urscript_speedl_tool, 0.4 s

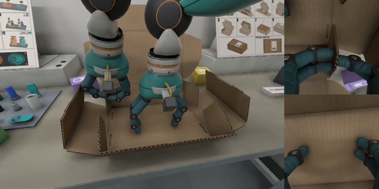R 37 234 224, -1 100 1, -99 -1 -12, 81, tips 0 -49 145, 12 50 146, -12 47 146. L -94 192 279, -19 94 27, -97 -14 -19, 0, tips 0 11 129, 12 -5 130, -12 -5 130. Base. Head 0 33. Camera 253, 0 55 84, 100 0 0

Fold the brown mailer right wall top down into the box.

speedl(in_tool([0.000, 0.000, 0.000, 0.00, 0.00, 0.00]), a=5) # right
rq_move(122) # right
set_thumb([0.000, 0.000, 0.000]) # right
set_index([0.000, -0.003, 0.000]) # right
set_middle([0.000, 0.003, 0.002]) # right
speedl(in_tool([0.042, -0.004, 0.029, 0.08, -0.05, -0.02]), a=5) # left
rq_move(255) # left
set_thumb([0.000, 0.000, 0.000]) # left
set_index([0.000, 0.000, 0.000]) # left
set_middle([0.000, 0.000, 0.000]) # left
set_base([0.000, 0.000, 0.000])
set_head([0.00, 0.00])
